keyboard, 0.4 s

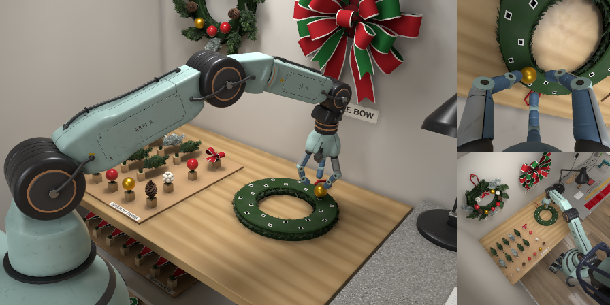R 263 602 1094, -1 100 5, -66 -4 75, 44, tips 0 -30 146, 26 15 146, -25 15 146. Base. Camera 690, 1 43 90, 100 -3 0

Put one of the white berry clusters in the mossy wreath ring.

> a94 r22 w24 e2 l1 z4 thumb 0 1 1 index -1 0 0
